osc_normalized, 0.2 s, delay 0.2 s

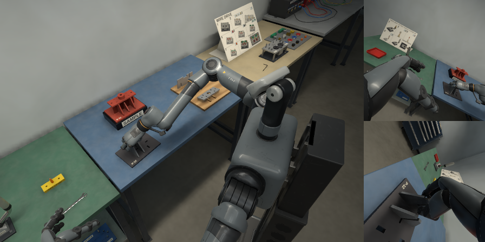R 642 48 52, 47 -8 -88, 26 97 5, 21, tips 17 28 124, 25 66 125, 6 65 125, -13 41 62. L 459 484 307, 12 -85 -50, -98 -19 9, 96, tips 17 13 122, 29 -106 123, 6 -107 125, -18 -107 121. Base. Camera 49 585 954, 34 -62 -70, -90 -44 -4

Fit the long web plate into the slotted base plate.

[0.001, 0.001, 0.018, 0.000, 0.000, 0.000, 0.60, 0.000, 0.000, 0.000, 0.000, 0.000, 0.000, 0.000, 0.000, 0.000, 0.000, 0.000, 0.000, 0.000, 0.000, 0.000, 0.000, 0.000, 0.000, -1.00, 0.000, 0.000, 0.000, 0.000, 0.000, 0.000, 0.000, 0.000, 0.000, 0.000, 0.000, 0.000, 0.000, 0.000, 0.000]
